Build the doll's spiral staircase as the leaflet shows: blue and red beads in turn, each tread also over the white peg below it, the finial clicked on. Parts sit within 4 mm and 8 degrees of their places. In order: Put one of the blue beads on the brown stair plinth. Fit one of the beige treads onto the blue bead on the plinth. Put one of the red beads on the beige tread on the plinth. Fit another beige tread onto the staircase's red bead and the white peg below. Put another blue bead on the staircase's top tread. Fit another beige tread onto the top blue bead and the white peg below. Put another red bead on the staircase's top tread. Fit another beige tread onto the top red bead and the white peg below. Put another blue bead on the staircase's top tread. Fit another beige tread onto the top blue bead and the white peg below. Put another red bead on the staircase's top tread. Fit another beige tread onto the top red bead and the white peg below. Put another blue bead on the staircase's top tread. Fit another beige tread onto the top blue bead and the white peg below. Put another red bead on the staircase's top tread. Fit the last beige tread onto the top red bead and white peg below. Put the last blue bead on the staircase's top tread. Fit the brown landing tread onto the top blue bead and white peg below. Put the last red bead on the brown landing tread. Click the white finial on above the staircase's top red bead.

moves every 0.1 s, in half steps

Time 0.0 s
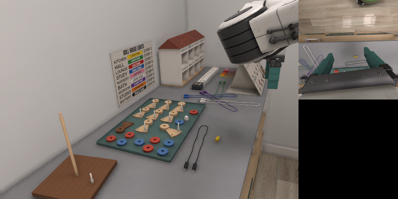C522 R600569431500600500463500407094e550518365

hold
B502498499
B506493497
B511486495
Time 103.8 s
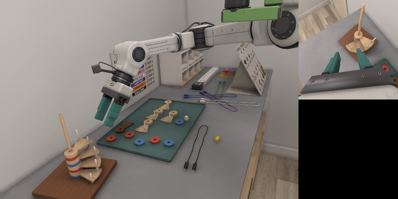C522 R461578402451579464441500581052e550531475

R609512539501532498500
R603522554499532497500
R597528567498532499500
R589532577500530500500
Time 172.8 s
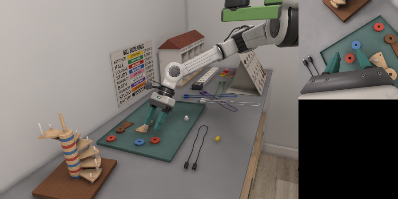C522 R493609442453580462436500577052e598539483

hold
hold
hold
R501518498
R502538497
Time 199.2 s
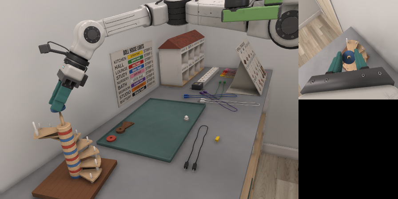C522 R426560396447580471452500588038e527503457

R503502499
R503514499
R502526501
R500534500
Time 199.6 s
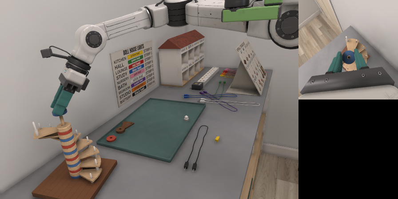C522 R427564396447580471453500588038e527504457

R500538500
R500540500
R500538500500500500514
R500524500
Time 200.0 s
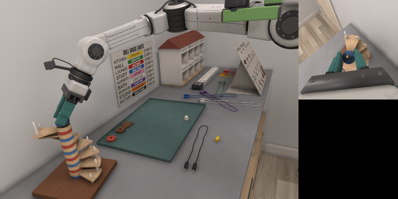C522 R427572396447580471453501588038e526509457

R500508500
hold
hold
hold
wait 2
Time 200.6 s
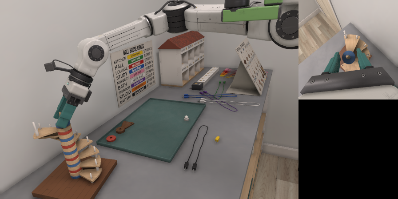C522 R427572396447580471453500588052e526509457

R512482507
R526464518500502500500
R543454542502512497500e541442529
R554458562504522493500
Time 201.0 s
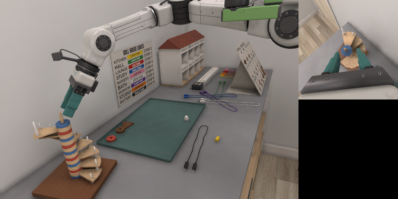C522 R433565403446581475458500591052e531503461

R551480582504534489500
R543510591505544484500
R534530592503548483500
R529538592503548483500
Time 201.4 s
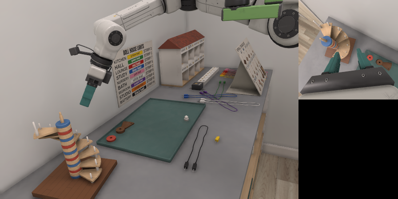C522 R442568422451587494489500599052e539492465

R526548593500548484500
R526554590500548484500
R523560590499548483500
R519562588498548485500
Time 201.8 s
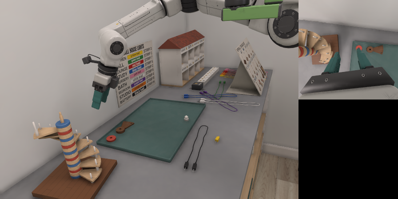C522 R447580442462592509525501597052e539493466

R520566591496548484500
R521570589495546485500
R519576588492546486500
R520576584494542487500
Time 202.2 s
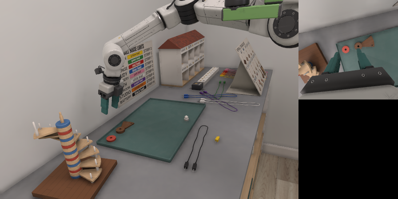C522 R451596461477596515557501582052e538503467

R515572572494536490500
R512564558495528492500
R510552538496518495500
R504536521498510499500
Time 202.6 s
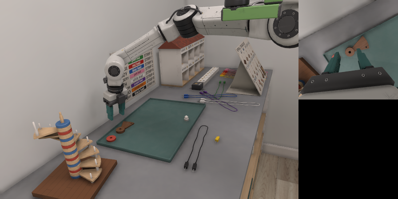C522 R454608471485598515570500571052e537515467

R502518508
R501506503500502500500
hold
hold
hold
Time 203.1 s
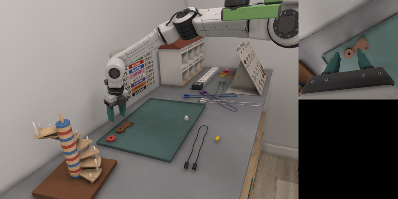C522 R454610473485598515572500570052e537517467

R499516497
R500534496
R502548497
R501552498
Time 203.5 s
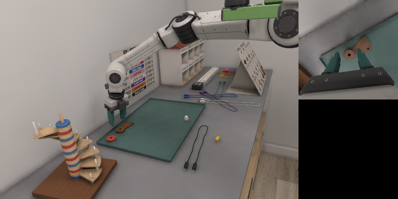C522 R454617472485598515572500570052e536521466

R500544500
R500530500
R500514500
hold
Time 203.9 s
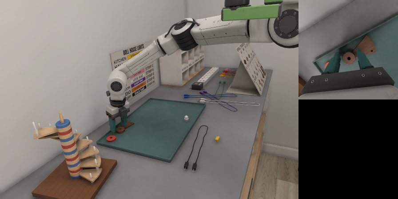C522 R454624472485598515572500570052e535526465

hold
R500498500500500500479
hold
hold
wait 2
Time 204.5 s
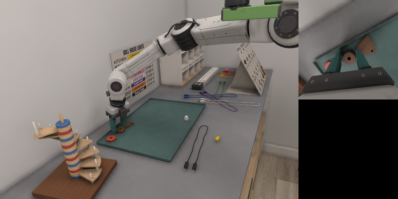C522 R454624472485598515572500570040e535526465

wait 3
R500500500500500500492
hold
hold
R500474500
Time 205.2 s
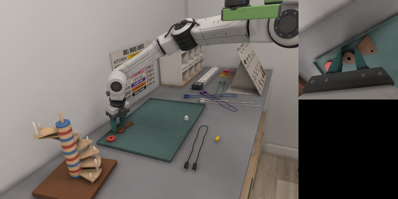C522 R454623472486598515572500570038e534526465

R501446498500498500500
R496414491500488500500
R491400480500474500500
R487402471500458500500
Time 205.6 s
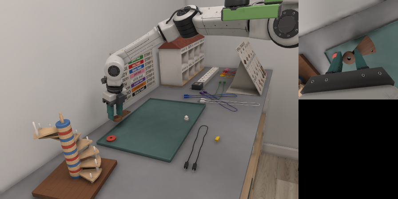C522 R452605469483598513562500579038e537515468

R487420464500448500500
R486434461500446500500
R484442460498446499500
R485448459498444499500
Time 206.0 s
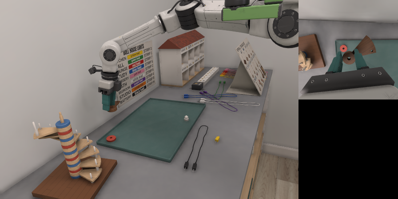C522 R449591461480598505525500597038e539508468

R485452459500444500500
R485454459500444500500
R486458457500446500500
R488460458500446500500
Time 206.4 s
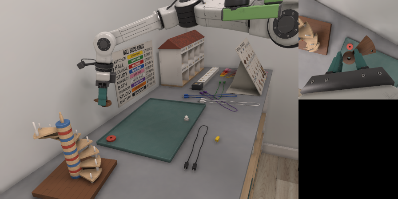C522 R446581452479598497484500599038e538506468

R487460455500444500500
R487462455500444500500
R487464455500444500500
R488464453500444500500
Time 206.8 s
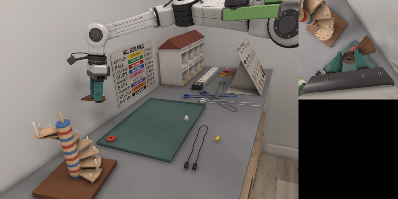C522 R444574443482598489449500586038e535505465

R488466453500446500500
R489468452500446500500
R489470452500444500500
R489470449500444500500
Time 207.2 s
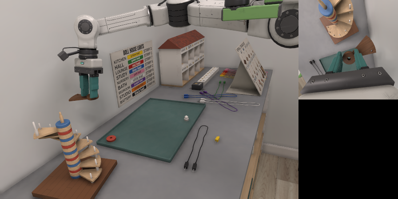C522 R441567432489598482416500554038e529505460

R487470448500446500500
R487474448500446500500
R486476445500444500500
R485476440500444500500
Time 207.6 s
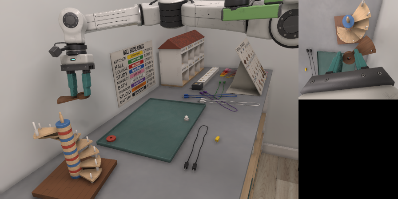C522 R438561420497598479401500516038e522505452

R482478436500446500500
R481484430502446501500
R478490424502448501500
R475498425500458500500
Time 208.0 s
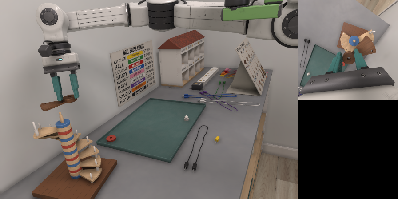C522 R433558404505598480403500477038e512505438

R476504430500470500500
R484508449500482500500
R489508468
R494506487500498500500
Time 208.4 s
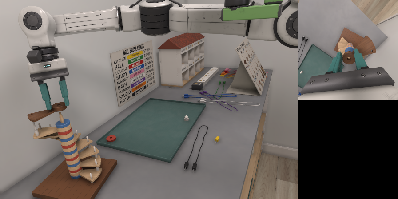C522 R430560395507598480406500466038e506507427

hold
hold
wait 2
R501500498
R502502497
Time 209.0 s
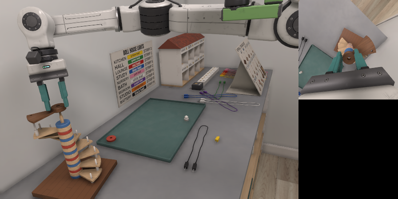C522 R430560394507598480406500465038e506507426

R501510498500502500500
R498516499
R498512499500502500500
R501504498
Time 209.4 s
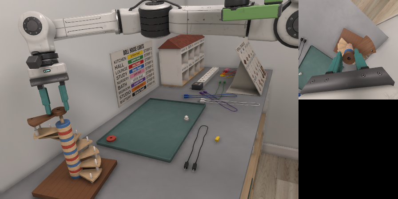C522 R430563394507598480406500467038e506508426

hold
hold
hold
R500502500
R500506500
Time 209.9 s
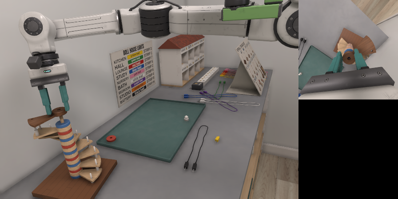C522 R430563394507598480406500467038e506508426

R500510500
R500510500
R500510500
R500510500
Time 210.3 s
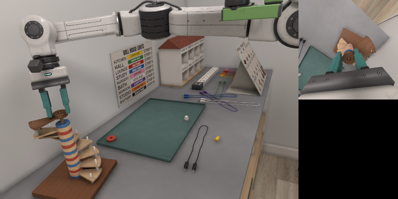C522 R430565394507598480406500467038e506510426

R500512500
R500512500
R500510500
R502510501500498500500
